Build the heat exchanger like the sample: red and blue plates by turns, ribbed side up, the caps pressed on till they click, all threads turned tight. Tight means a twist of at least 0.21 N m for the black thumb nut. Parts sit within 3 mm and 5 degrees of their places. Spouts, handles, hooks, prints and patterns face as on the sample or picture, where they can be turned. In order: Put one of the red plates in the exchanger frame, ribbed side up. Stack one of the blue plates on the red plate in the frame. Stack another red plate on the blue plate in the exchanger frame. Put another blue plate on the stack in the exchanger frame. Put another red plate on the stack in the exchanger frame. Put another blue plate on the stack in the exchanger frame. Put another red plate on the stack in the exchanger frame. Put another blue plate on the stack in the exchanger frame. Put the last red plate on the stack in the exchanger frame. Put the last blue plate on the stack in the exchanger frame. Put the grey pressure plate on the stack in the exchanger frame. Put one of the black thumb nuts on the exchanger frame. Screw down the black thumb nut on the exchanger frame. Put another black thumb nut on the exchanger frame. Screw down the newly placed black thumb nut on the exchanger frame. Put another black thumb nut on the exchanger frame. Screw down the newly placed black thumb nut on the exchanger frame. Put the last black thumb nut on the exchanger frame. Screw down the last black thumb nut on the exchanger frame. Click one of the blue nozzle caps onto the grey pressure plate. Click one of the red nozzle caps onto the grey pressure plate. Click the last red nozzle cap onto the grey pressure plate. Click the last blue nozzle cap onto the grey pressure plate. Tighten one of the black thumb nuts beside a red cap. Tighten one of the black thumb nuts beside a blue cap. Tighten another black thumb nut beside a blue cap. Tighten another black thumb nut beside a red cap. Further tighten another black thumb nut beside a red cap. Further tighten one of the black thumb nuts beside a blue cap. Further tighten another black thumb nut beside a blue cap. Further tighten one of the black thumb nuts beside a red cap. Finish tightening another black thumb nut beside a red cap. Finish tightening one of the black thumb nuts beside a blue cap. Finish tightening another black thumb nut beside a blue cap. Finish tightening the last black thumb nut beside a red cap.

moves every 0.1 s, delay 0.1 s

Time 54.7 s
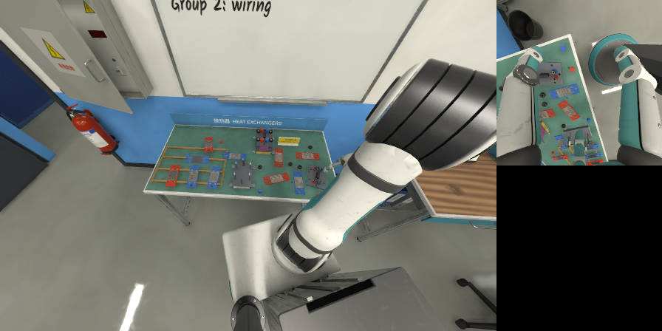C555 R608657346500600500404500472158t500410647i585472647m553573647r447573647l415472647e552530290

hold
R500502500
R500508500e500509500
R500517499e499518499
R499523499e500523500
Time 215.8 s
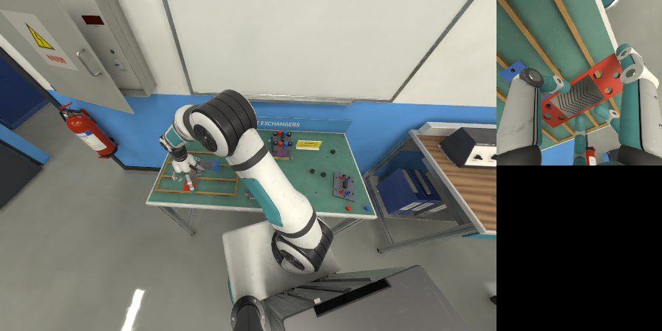C555 R430677362499600500400499498054t500465638i589471645m519529639r481529639l407470644e492550311

R567499501
R567499500500502499500
R567499500
R567499501500502499500
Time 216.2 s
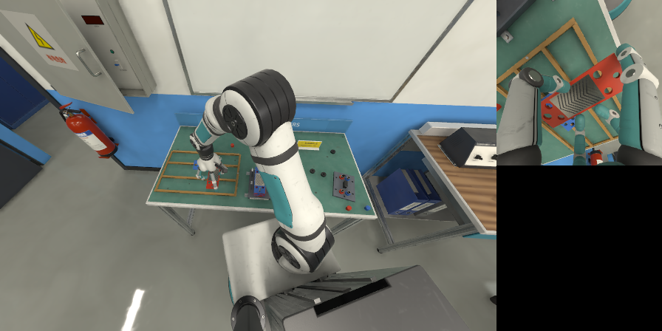C555 R459676362500600500400500501054t500464638i589471645m519529639r481529639l407470644e507541308

R567499501500502499500t500515491m500489496r500488496
R567499500500502500500
R567499500500502500500
R565499500500502499500
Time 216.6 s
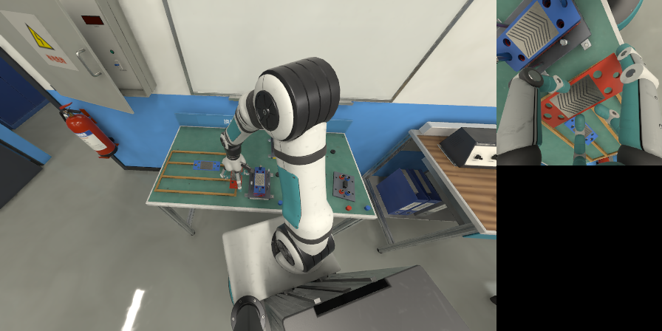C555 R488676363499600500400499503054t500464638i589471645m519529639r481529639l407470644e520535306

R556499501
R545499501500501499500
R529500500m501488496r499488496
R514501500
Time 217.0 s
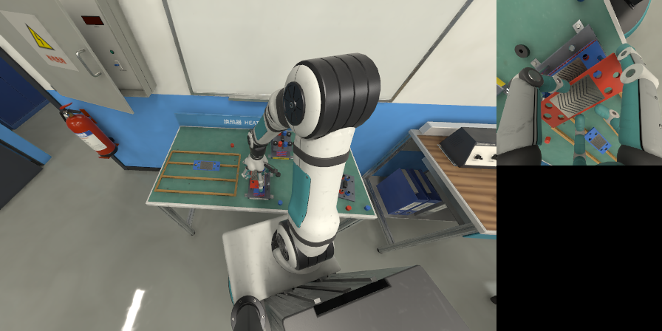C555 R511676363499600500400499506054t500464638i589471645m519529638r481528639l407470644e529533303

R505500501
hold
hold
Rm502489497r498488496
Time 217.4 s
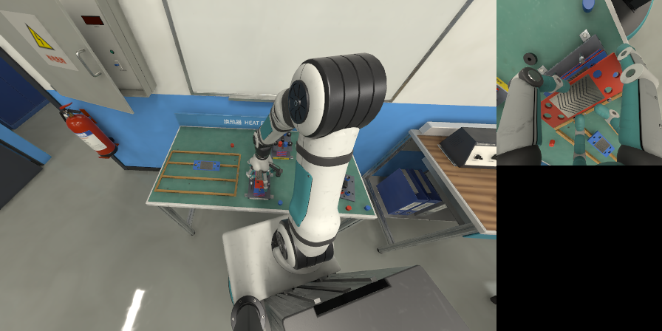C555 R515677363500600500400500506053t500464638i589471645m519528638r481528638l407470644e530533304

R501500499
R500501499
R499503499500501500500
R499504499
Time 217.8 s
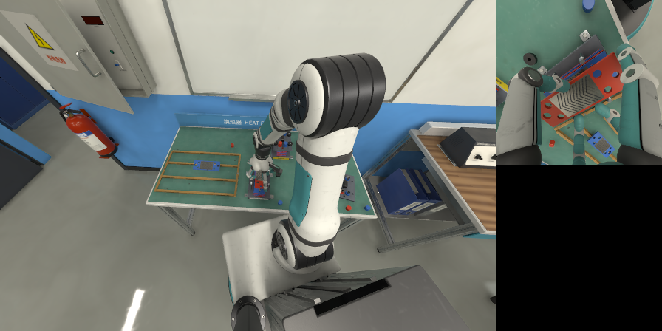C555 R515677363500600500400500506054t500463638i589471645m521528639r479528639l407470644e530533304

R500504499
R501505499
R501505499
R501506500
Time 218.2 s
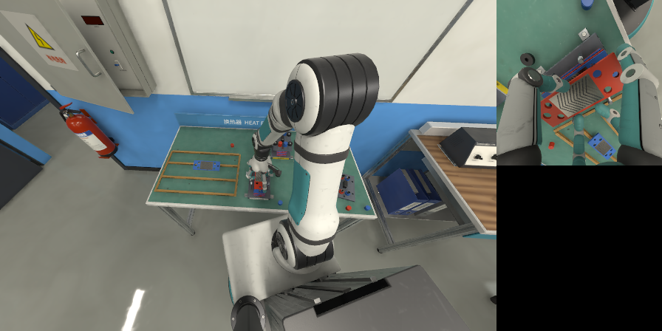C555 R514680363500600500400500506054t500463638i589471645m521528639r479528639l407470644e529534306

R501506500
R501506499
R501507499
R501512499
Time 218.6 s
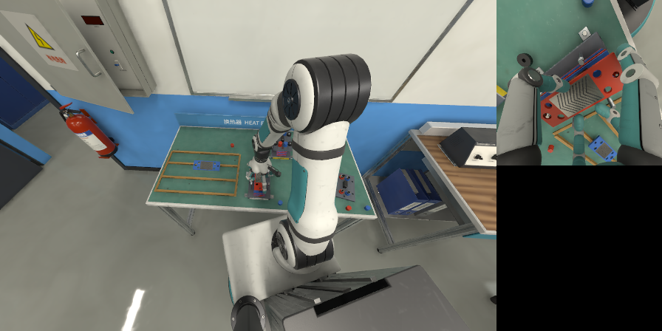C555 R514682363500600500400500506054t500464638i589471645m521528639r479528639l407470644e528535308

R501517499
R502515499
R502507499
hold
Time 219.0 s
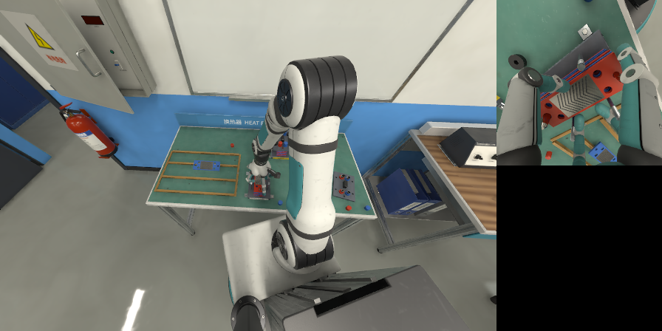C555 R514688363500600500400500506054t500464638i589471645m521528639r480528639l407470644e527538313

R502501498t500513493m499493498r499492498
Rt500504498m500497499r500497499
R502500499t500500501m500500501r500500501
Rt500499501m501501501r500501501
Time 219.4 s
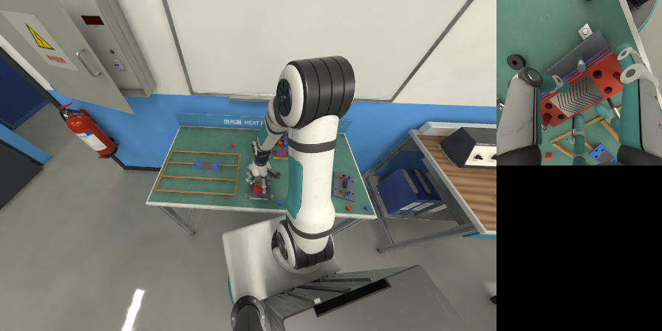C555 R514689363500600500400500506054t500464638i589471645m520528639r480528639l407470644e527538314

Rm502501502r499501502
Rt500498502m502501502r498501502
Rm502501503r498501503
Rt500498502m502500502r498500502
Rt500497503r498500502
Rm502499501r498499501
Rt500496502
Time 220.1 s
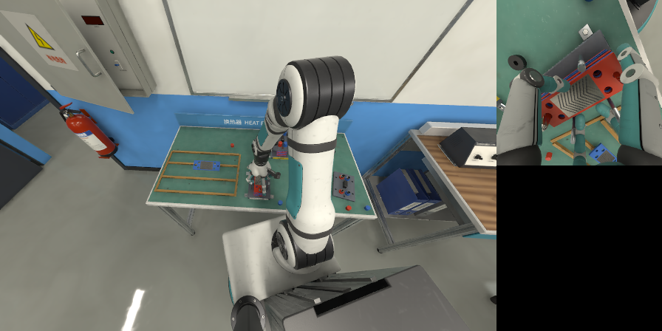C555 R515688363500600500400500507058t500464640i589471645m521531643r479531643l407470644e527538314

Rt500494502m503498501r497498500
hold
R501500499t500497501i524492484m502501499r497500499l481494485
R501493499t500504498m502501500r498501500
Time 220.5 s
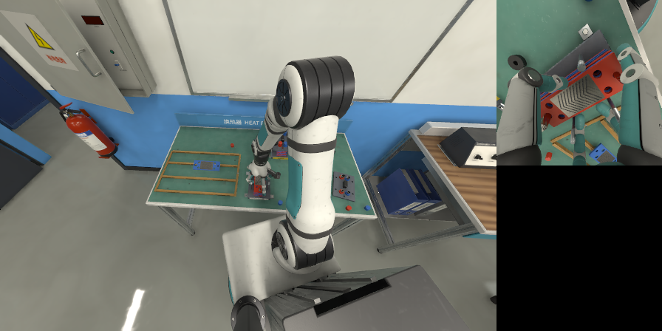C555 R514689363500600500400500507062t500459642i589471645m522531644r479531643l406470644e527538314

R502484499t500508496i516495489m499499499r500498499l487496490
R502474499t500507497i502500499l499500500
R501469499t500505498m498496499r501496499
R498477500500499500500t500503499i494502504r502497499l506502505
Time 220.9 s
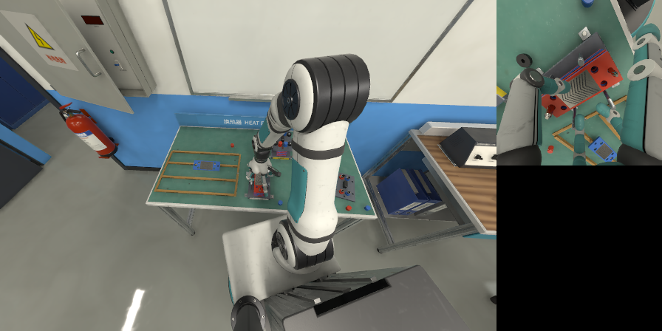C555 R515681363500600500400500507056t500466638i609465633m521531643r479530642l391465632e528535308

R493490503500495499500t500503499i494502505m498497499r502497499
R478498509500486497500t500494502i506498495m502503499r498503499l494498494
R462500514500477495500m502503498
R448500519501470494500i506498495
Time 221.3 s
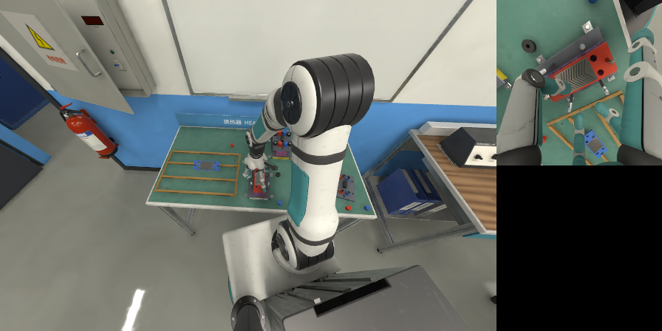C555 R507677366503600500400503492055t500466639i608465634m521529642r479529641l392465634e527534305

R440499522502465493500i503499497m501501499
R437499523503463493500
R437499522504463494500
R438499522505463495500
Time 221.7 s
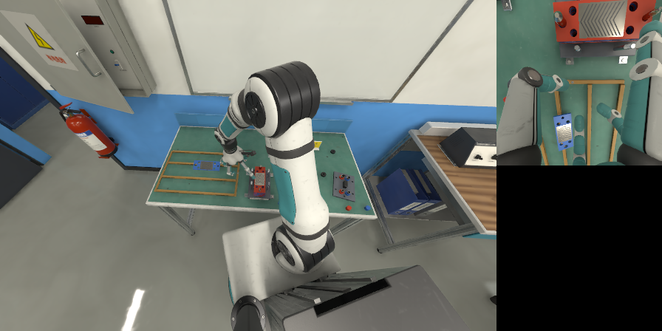C555 R482677376513599508419515443061t500462640i612464630m523531640r477532641l387464629e514539311

R439499522506463495500
R440500522507463496500
R441501522508464497500
R449509519507469499500
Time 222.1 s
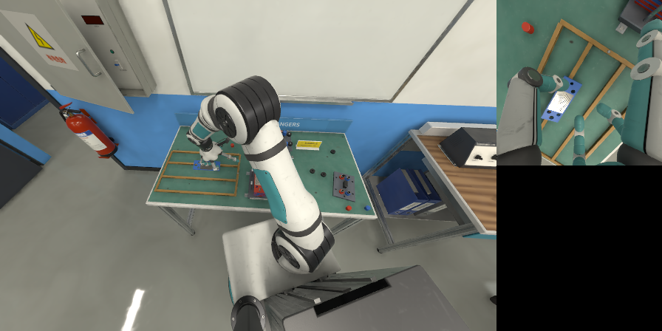C555 R455677386512597523462526411061t500462640i613464629m523531640r477532641l387464629e501547315

R459520515506475500500
R475531510504484501500
R489537505502492501500
R498530502501497501500
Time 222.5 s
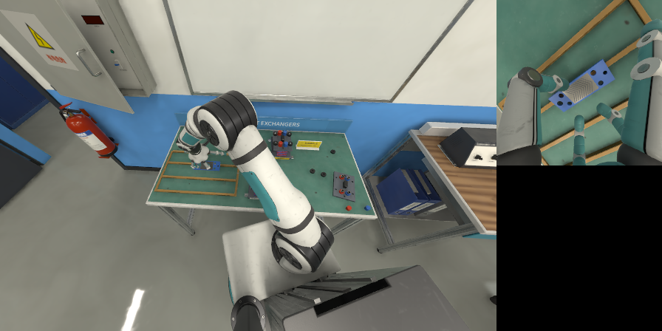C555 R439687392505594532493533406061t500462640i613464629m523531640r477532641l387464629e491556319

R501518500
R502507499
hold
hold
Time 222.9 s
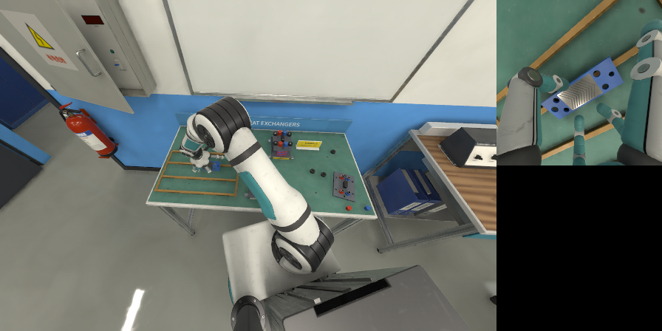C555 R438694392503594533494533406061t500462640i613464629m523531640r477532641l387464629e487562322

hold
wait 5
R501506499502499501500
R500513498503499501500
R500514498
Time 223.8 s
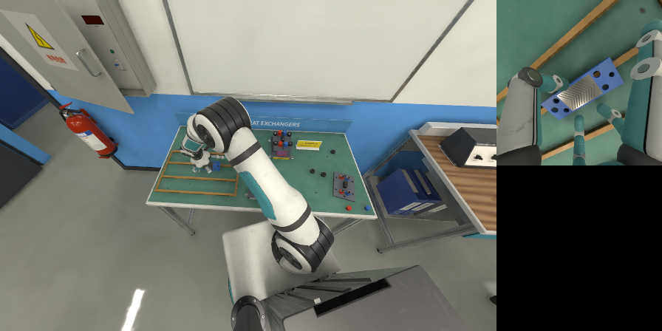C555 R438695392503594534494534406061t500462640i613464629m523531640r477532641l387464629e487562322

R500511499
R501508500
R501506501
R502504502
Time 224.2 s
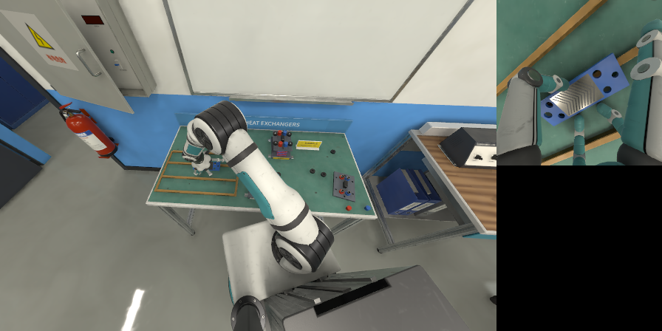C555 R438701392502593535494536407061t500462640i613464629m523531640r477531640l387464629e485565323

R502504501
hold
Rt500501499m500501500r501499498
Rr503497494
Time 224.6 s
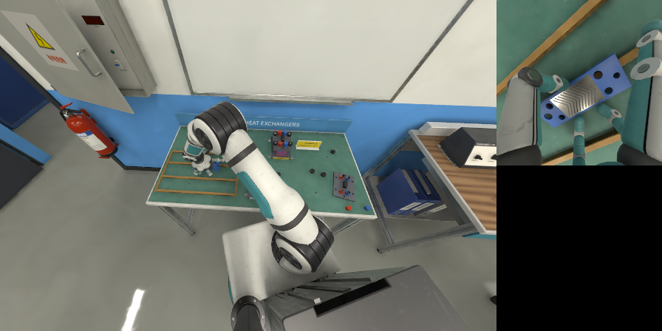C555 R438702392502594535494535407059t500461640i613464629m522530639r478530639l387464629e485566324

Rt500502499r500501500
Rt500506498i498500502m498498500r501498501l502500502
Ri496501504l503501503
Rt500506497m498496499r502496499l504501503
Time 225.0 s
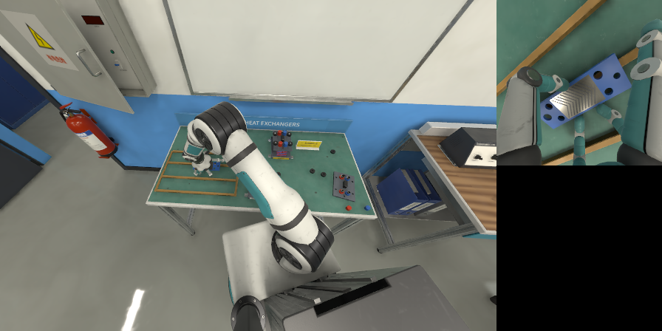C555 R438702392502594535494535407058t500462639i613464629m522530638r479530638l387464629e485566324

Rm497497499l505502504
Rt500505497i498501502m497496498r502496498l505502504
R502501500i498501502
R501500500t500506497i498501502m497495498r503495498l503501503
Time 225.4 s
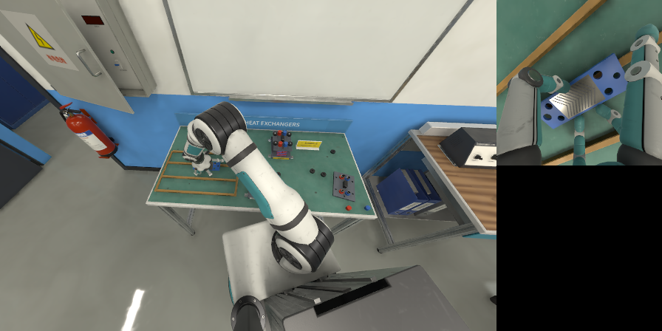C555 R438702392502594535494535407055t500464638i609465633m521529638r479529638l393465633e485566324

R501499500t500507497i498501502l504501503
R501498499t500508497i498500502m497494498r503494498l505501504
R502496499t500509496m497493497r503493497l506502504
R502493499i498500502m497492497r503492497l506502504
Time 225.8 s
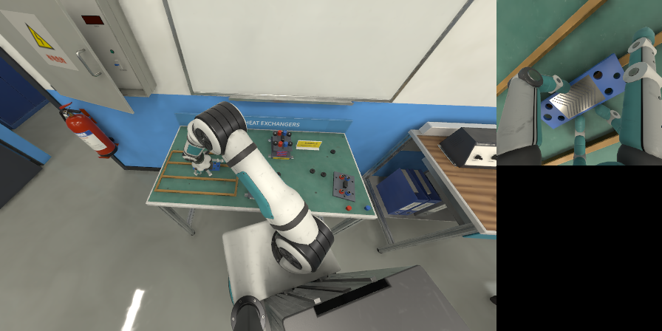C555 R438702392502594535494535407055t500464638i606466635m520529638r480529638l397466637e485566324

R501489499t500510495l505502503
R501486499t500511494i499501501m497491496r503491496l504501503
R501484499t500512494i498501501l504501502
R501489499t500513493i497501502m497490496r504490496l504501502
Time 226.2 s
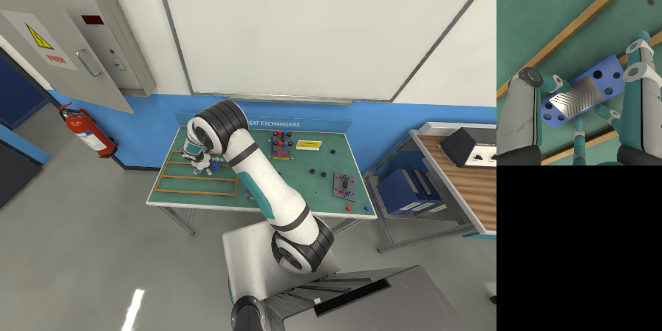C555 R438698392502593535494536407055t500464638i604466637m520529638r480529638l403468641e486563323

hold
Rt500514492i495502503m496489495r504489495l503501502
hold
R502498499i495502503m497489495l503501502
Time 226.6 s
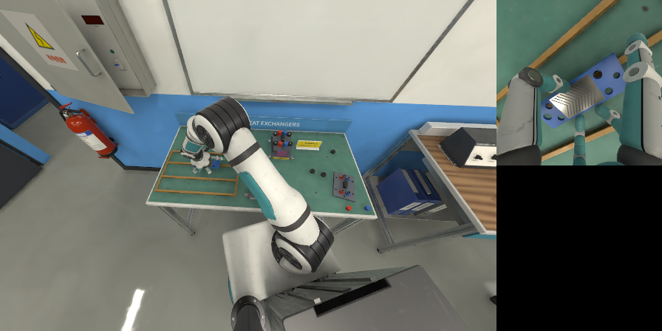C555 R438696392502593535494535407054t500464638i600467639m520529638r480529638l407470643e487562322

R506492498500503500500i495502503l503501501
R512484496499507500500i495501503
R528469490497516501500
R544457484495525502500
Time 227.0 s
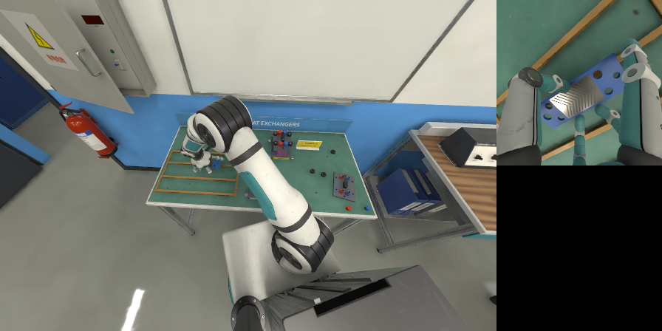C555 R441693391504594535490535407054t500464638i594470643m520529637r480529637l410471645e489560321

R556458479493532503500
R561469477492535503500m498488495r503488495
R563483477492537504500
R564494478493537505500
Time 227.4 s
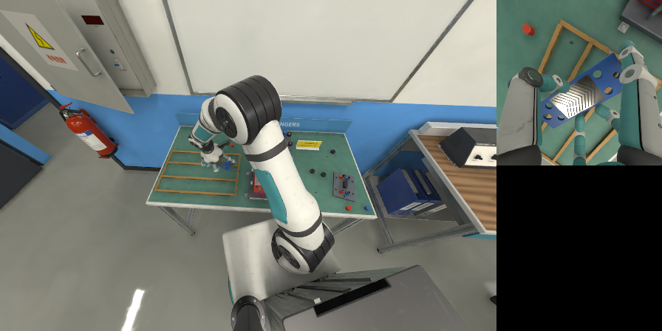C555 R462677383512597522449526418054t500464638i592470644m520529637r481529637l411471645e502545314

R564499477494537505500
R564499477495537506500
R563499477496536507500r501488495
R562499477497535507500
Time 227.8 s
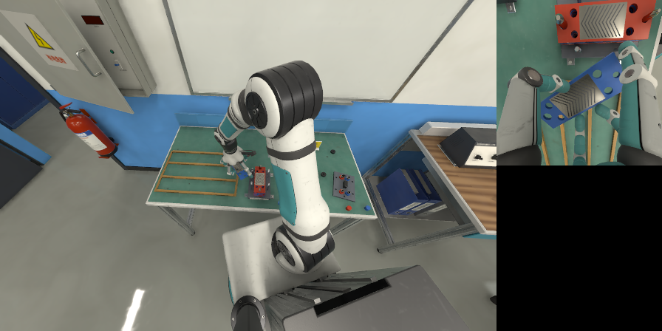C555 R489676373512599507411513456054t500464638i592470644m520528637r481528637l411471645e516538310

R554499480498530506500
R543499484499524504500
R527502489499515502500m499489496
R514504494500508501500
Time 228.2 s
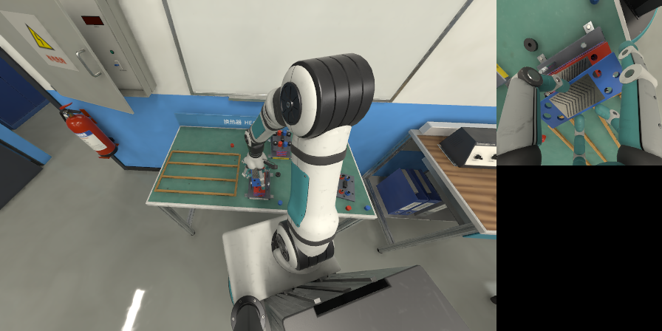C555 R511676365503600500400503499054t500463638i592470644m520528637r480528637l411471645e528533304

hold
R502500499
hold
Rm500488496r500488496
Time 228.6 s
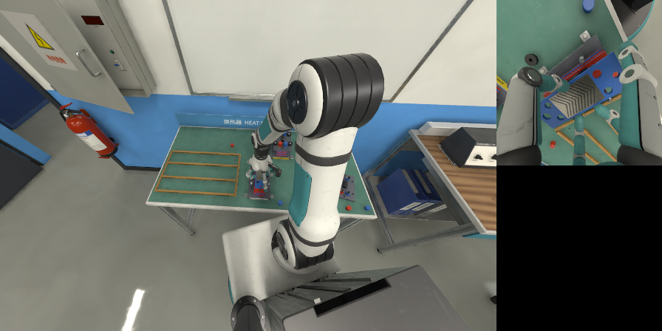C555 R515677363502600500400502506054t500463638i592470644m520528637r480528637l411471645e529533304

hold
R499501500500500499500
R498503500
R499504499499500499500
R501504499
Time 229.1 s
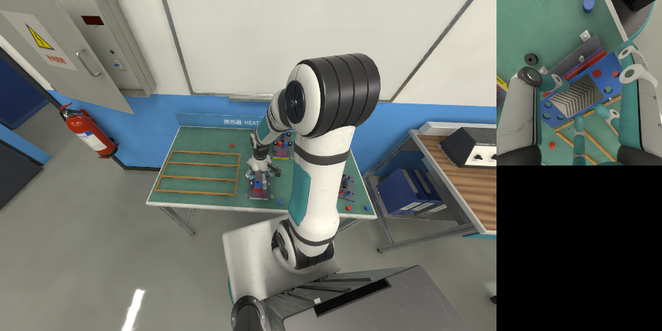C555 R514678363503600500400503506054t500463638i592470644m520527637r480527637l411471645e529534305

R501505499t500517491m501489496r499489496
R501505499
R501506499
R501506499
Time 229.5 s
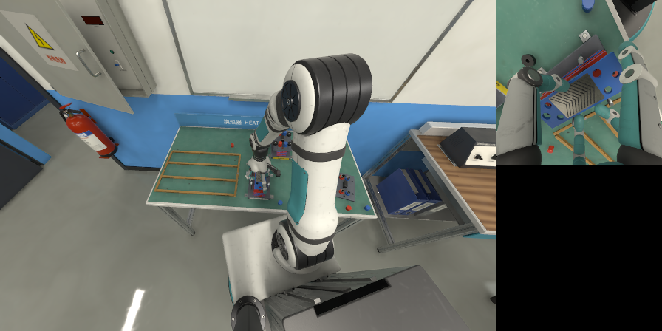C555 R514680363504600499400504506054t500463639i592470644m520527637r480527637l411471645e528535307

R501506499m502489496
R501507500
R501510500
R501512499
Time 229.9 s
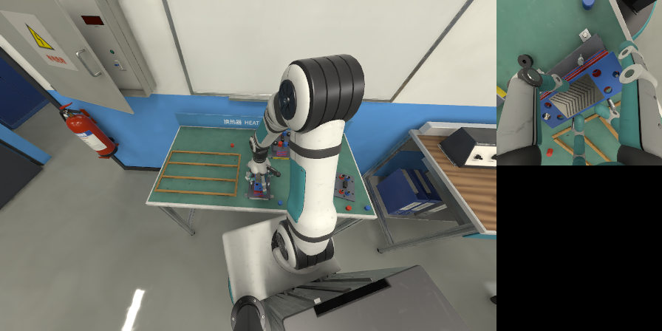C555 R514683363504600499400504506054t500463639i592470644m520527637r480527637l411471645e527536310

R501509499
R502505499t500517490m503489497r498489497
hold
R502500499t500513493m499494498r498492498
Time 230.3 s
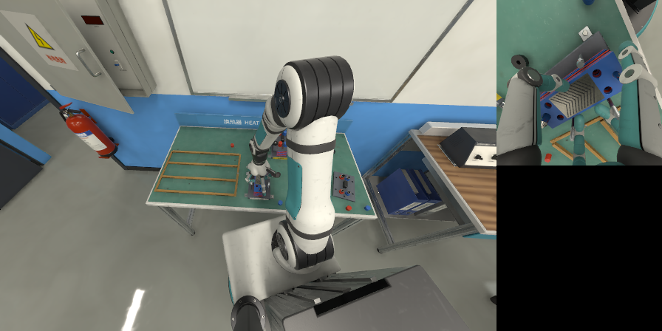C555 R514687363504600499400504506054t500463639i592470644m520527637r480527637l411471645e526538313

Rt500504498m501497499r500497499
Rt500499501m500499500r501500500
Rm501500501r500500501
Rt500498502r499501502
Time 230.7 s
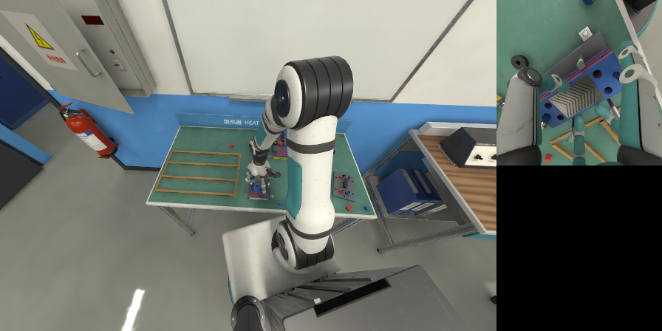C555 R514688363504600499400504506054t500463638i592470644m520528638r480528638l411471645e526538313

Rt500497503m501501502
Rt500496504m502502503r498502503
Rt500495504m503502504r498501503
Rr498501503
Rm502500502r498500502
Rt500501500
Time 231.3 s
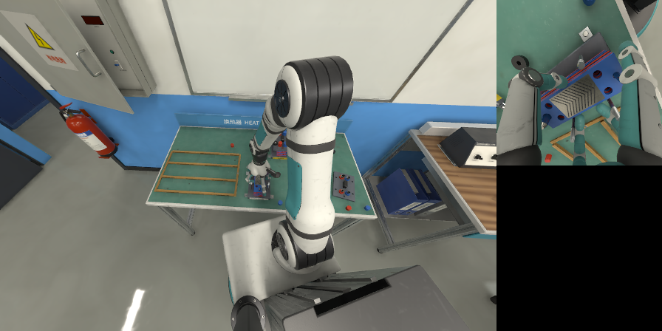C555 R514688363504600499400504506063t500458643i592470644m522531642r479531642l411471645e526538313

hold
Rm501498500r499499500
hold
Rr499498499
R501498499t500502498i521494485m501500498r498500498l477493484
R501492499t500501500m499498494r501498494
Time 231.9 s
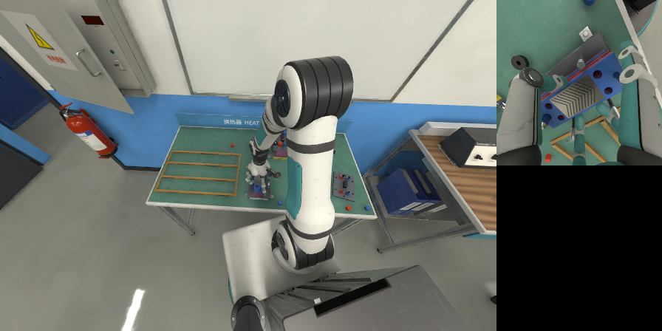C555 R514688363504600499400504506063t500458643i592470644m522531643r478531643l411471645e526538313

R501485499m497495490r503495491
R502476499i506498494m495492492r505492492l492497494
R506472499i502499498m494491495r506491495
R518480499t500503499m500499500r500499500
